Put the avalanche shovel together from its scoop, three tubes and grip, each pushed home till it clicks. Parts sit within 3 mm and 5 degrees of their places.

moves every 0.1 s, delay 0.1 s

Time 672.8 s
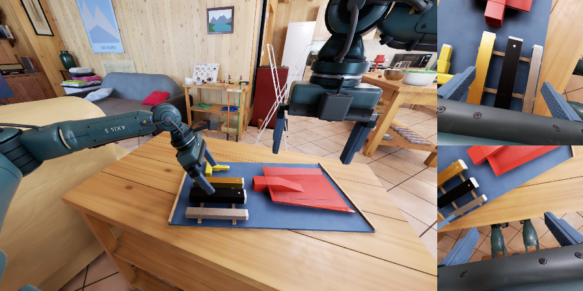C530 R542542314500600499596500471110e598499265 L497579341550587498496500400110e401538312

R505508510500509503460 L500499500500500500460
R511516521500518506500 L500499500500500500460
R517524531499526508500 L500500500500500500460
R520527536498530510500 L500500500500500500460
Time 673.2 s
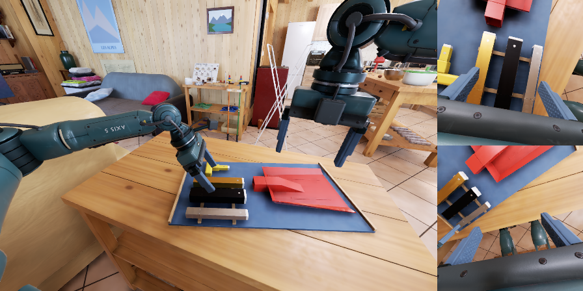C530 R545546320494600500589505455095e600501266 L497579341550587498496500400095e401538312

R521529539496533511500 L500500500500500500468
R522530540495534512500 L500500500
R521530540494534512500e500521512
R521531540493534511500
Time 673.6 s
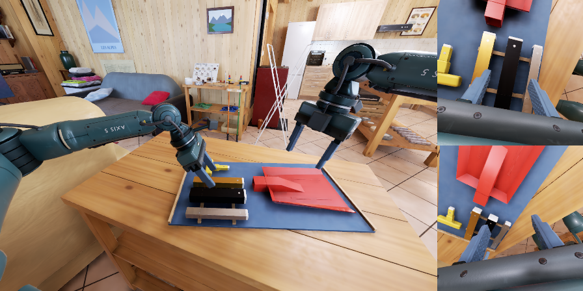C530 R554559337477597500555513417070e602511270 L497579341550587498496500400059e401538312

R518531539492532511500
R514533535491530511500
R505532524491525509500
R497528514492520507500
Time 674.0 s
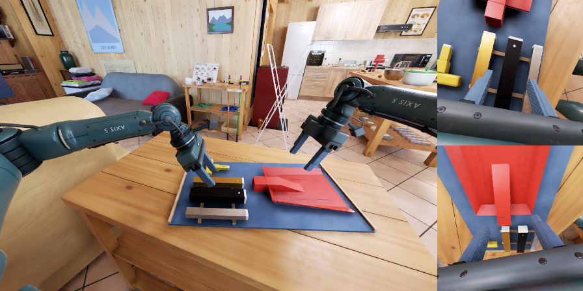C530 R561573353462593501510505401070e599522277 L496579341550587498496500400059e401538312

R496516506496511504500
R498505502
hold
hold
hold
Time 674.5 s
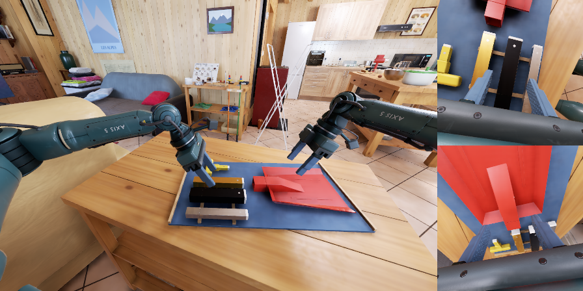C530 R560578355458591501496500400070e597527280 L497579341550587498496500400059e401538312

R500500500
R497508500 L504507500
R491522501 L511520499
R485533502501501500500 L516530499
R482539503 L519535500
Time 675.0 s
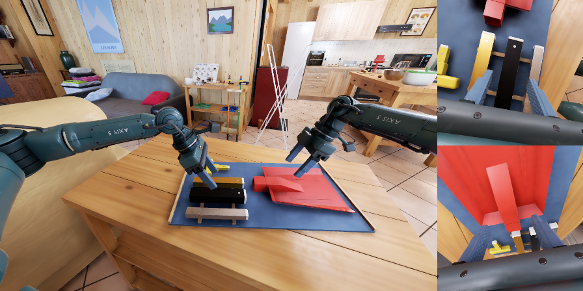C530 R559582355458591502496500400070e597529281 L499583341550587498496500400059e402540313

R484537502 L519534500
R486531502 L516528500e514508508
R489523501 L511521499e509505505
R492518501 L508515499e508505504
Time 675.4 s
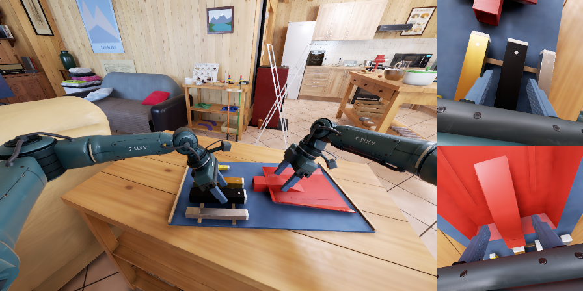C530 R552598356458591503495501400070e595536283 L506597341550587498496500400059e408545316

R496512501 L505511500e504505502
R498505500 Le502502501
hold
hold
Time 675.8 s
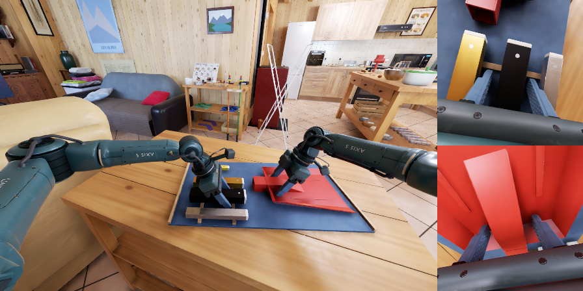C530 R549603356458591503495501400070e594539284 L509601341550586498496500400059e410546318

R500501500500500499460 L500500500499500500460
R500501500500500500460 L500500500500500500460
R500501501500500500460 L501500500500500500460
R500501501500500500460 L500500500500500500460
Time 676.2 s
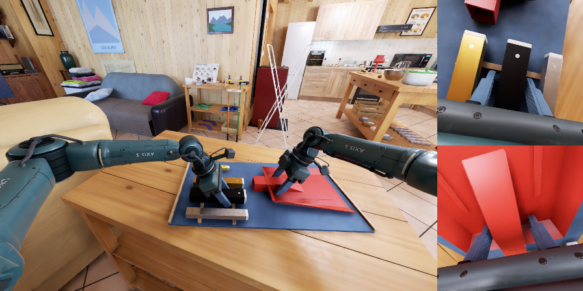C530 R549603356458591502496501400055e594539284 L509601341550586498496499400045e410546318

R500500500500500500460 L500500500500500500464
R500500500501500500490
R500500500501500500490
R500501500500500500490
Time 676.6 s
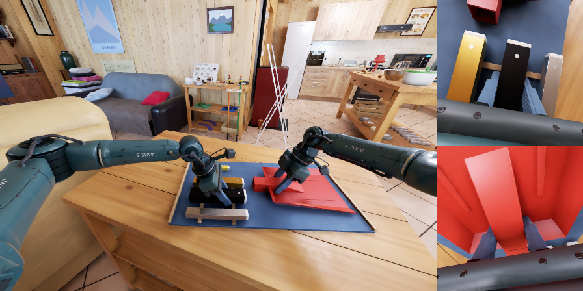C530 R549603356458591502496501400042e594539284 L509601341550586498496499400036e410546318

hold
hold
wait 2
R500491500501500500500 L501488501
R500481500e502486498 L502476504
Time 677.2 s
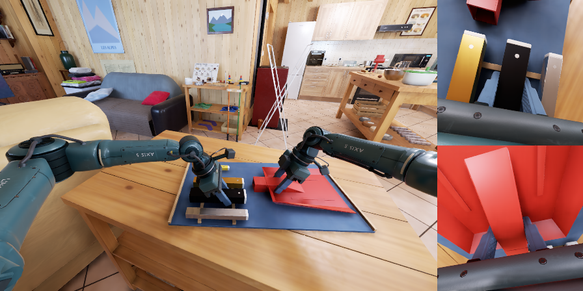C530 R549603356458591502496500400042e593539284 L509601341550586498496499400036e410546318

R499471498 L506469513
R499468495 L510472523500501500500
R498474492 L511482526
R498482490 L510491523
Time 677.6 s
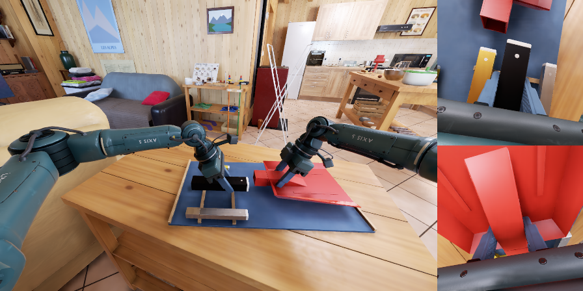C530 R549593355458591503496501400042e595533283 L511591346550586497495499400036e414542319

R498492492500500500500 L506497514
hold
hold
hold
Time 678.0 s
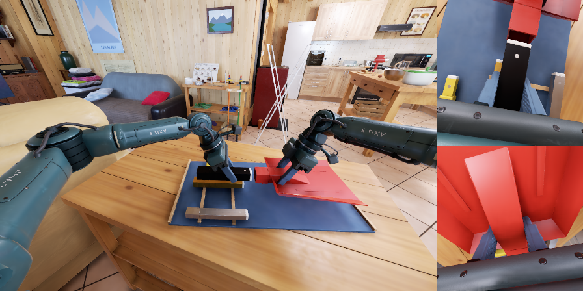C530 R548589352458591503495501400042e598530280 L514588353550586497495499400036e419542321

hold
R500499500
L500500499
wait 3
L504499499
L508499499
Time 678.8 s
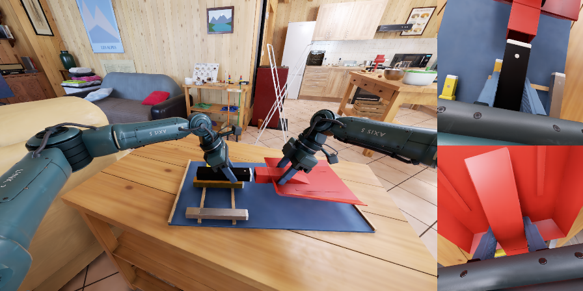C530 R548589352458591503496501400042e598530280 L514588352550586497495499400036e418542321

L510499500
L510499500
L513499499
L516499499
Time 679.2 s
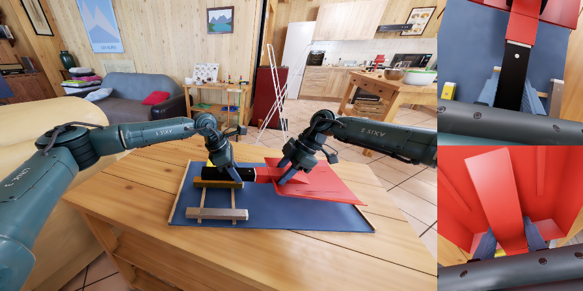C530 R548589352458591503496501400042e598530280 L519588352550586497495499400036e422542323

L519499499501500500500
L520500499
R497499500e499499500 L516500499500500499500e513497503
R494499500501500501500e499499501 L510500500500500498500
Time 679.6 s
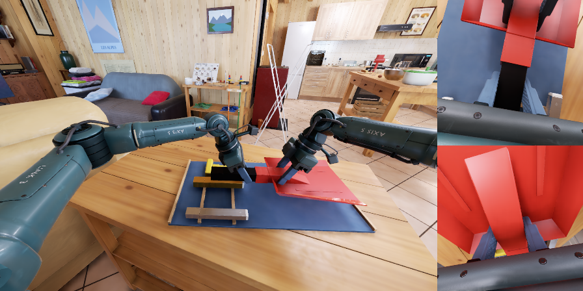C530 R548589352458591503496501400042e598530281 L527588352550587498495500400036e428542325

R491498500 L508498500
R488498499 L510498499500500498500
R486498499500499502500 L511498498500500497500
R484498499500499503500 L512498497
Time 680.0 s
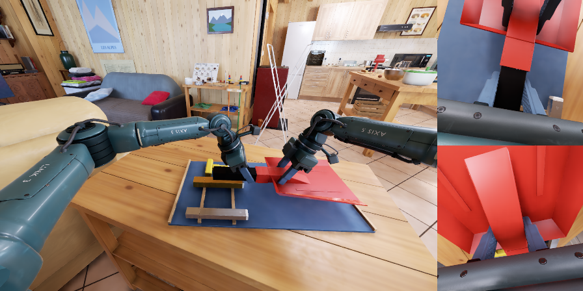C530 R549589353458591504495502400042e598530280 L528589352550586497495500400036e430541325

L512498497
L511498497
R488498498500499502500 L507498497500500498500
R492498498 L503498497
R496499499500499501500 L499499498500500499500
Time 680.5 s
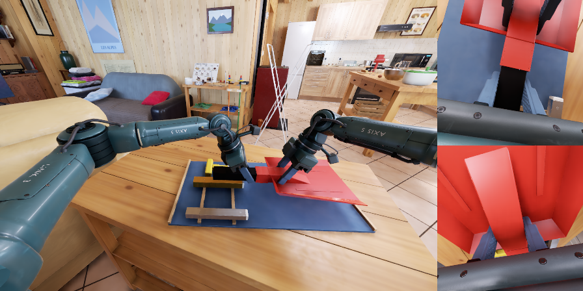C530 R549589353458591504495502400042e598530280 L527588352550586497495500400036e430541325

R499499499 L496500499
R500499499500500500500 L496500499
R502499500
hold
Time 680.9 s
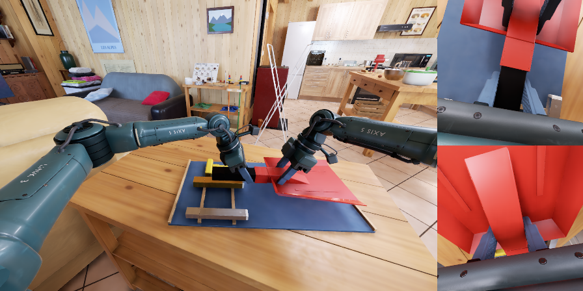C530 R548589352458591503495502400042e598529280 L527588352550586498495500400036e429541325

hold
R502499500 L499499500
R502499500500500501500 L501499500500501500517
hold
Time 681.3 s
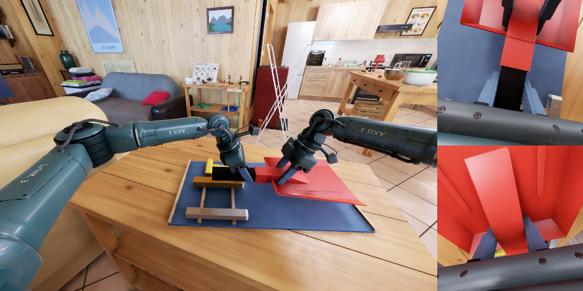C530 R548589352458591503495502400042e598529280 L527588352550586498495500400036e429541325

L500500500
hold
L499499500
L494490500
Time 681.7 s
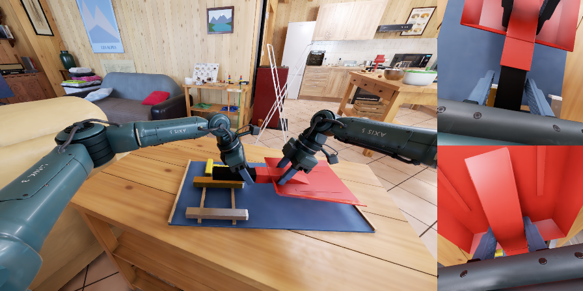C530 R548589352457590503496501400042e598530280 L527588352550586497495500400053e430541325

R502498500 L487479500
R513498499 L481471501
R527498498 L477470501
R541499498 L470482504
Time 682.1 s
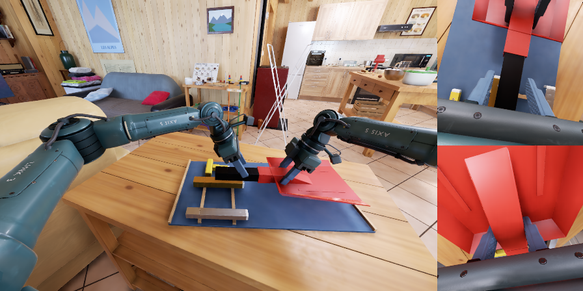C530 R552589352457590503496502400042e599530280 L521579352550586498495500400053e425538324

R549499498 L463497507500499500500
R552499497 L461508509
R550499497 L463511509
R541499498 L469511507
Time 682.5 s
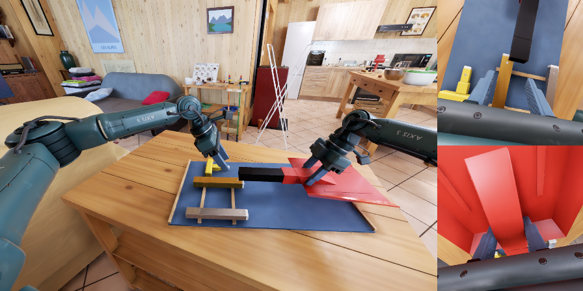C530 R572589351457590503496502400042e605532275 L506578356550586498496500400053e414538320

R530499498 L476508505500500501500
R516498499 L487505503
hold
R500499500
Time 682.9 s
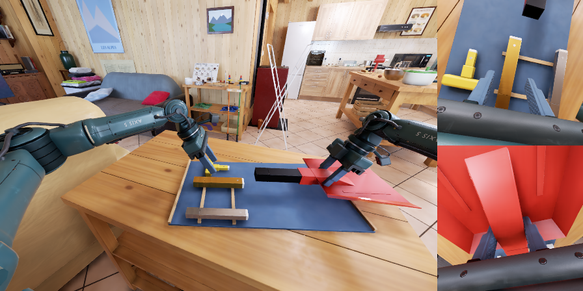C530 R583589351457590503496502400042e607534274 L497581358550587498496500400053e408540316

hold
hold
hold
L507512500500500499500e504500502
Re499496501 L514524500e506506505
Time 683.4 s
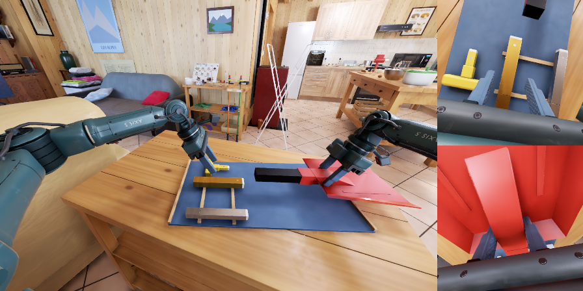C530 R583589351457590503496502400042e607534274 L498581358550587498496500400053e408540316

L518531500500500499500
L519532499
L517528499
L513522499
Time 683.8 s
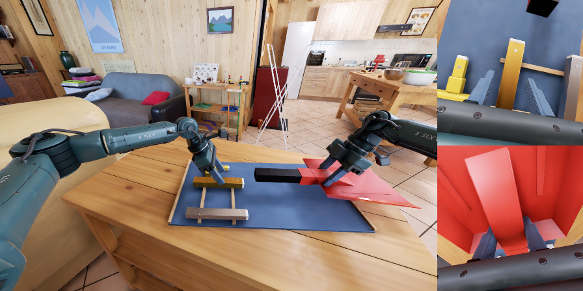C530 R583589351457590503496502400042e607533274 L505595357551586498496500400053e412544319

L509516500
L507512500
L504507500
hold
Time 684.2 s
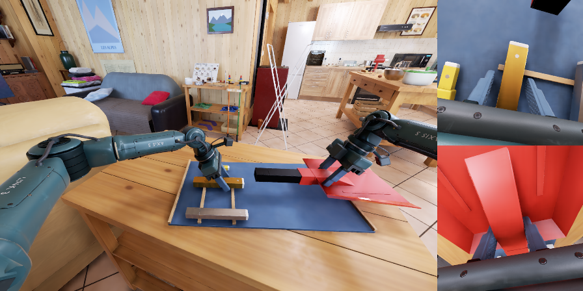C530 R583589351457590503496502400042e607533274 L509601357551586498496500400053e416548320

hold
L500499500501500500460
L500499500501500500460
L499499500500500500460
